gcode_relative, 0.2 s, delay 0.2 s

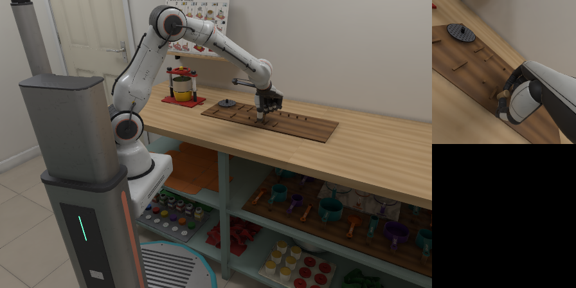R 562 -406 886, 0 0 -100, 99 -17 0, 9, tips 25 44 155, 25 88 157, 9 61 105, -14 57 94, -31 55 85. Base. Camera -795 -582 1495, 84 25 -48, 27 -96 -3

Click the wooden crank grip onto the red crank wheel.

G91 G1 X0.0 Y0.0 Z0.0 A0.0 B0.0 C0.0 S4.8
M100 (thumb) 0.0 2.4 -1.8
M100 (index) -0.2 -1.1 -2.5
M100 (middle) 0.1 0.8 -2.3
M100 (ring) 0.1 0.1 -2.0
M100 (little) 0.1 0.9 -1.3
